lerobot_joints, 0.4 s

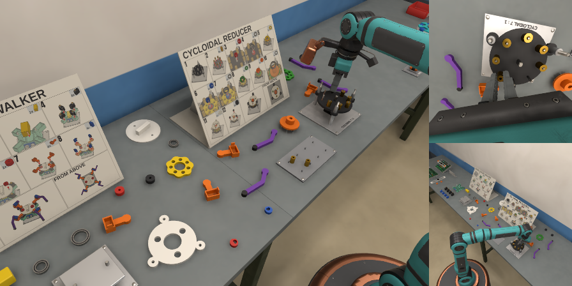R joints 8 1 100 1 79 -50, 661 -86 88, 0 1 -100, -67 75 0, 13. Base. Camera -38 772 741, 63 -36 -69, -43 -90 7
{"j1.pos": 8.4, "j2.pos": 1.1, "j3.pos": 99.9, "j4.pos": 0.5, "j5.pos": 78.8, "j6.pos": -50.2, "grip.pos": 12, "forward.pos": 0.0, "left.pos": 0.0, "turn_left.pos": 0.0}

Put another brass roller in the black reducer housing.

{"j1.pos": 8.4, "j2.pos": 1.3, "j3.pos": 100.4, "j4.pos": 0.5, "j5.pos": 78.1, "j6.pos": -50.2, "grip.pos": 0, "forward.pos": -0.1, "left.pos": 0.0, "turn_left.pos": 0.0}
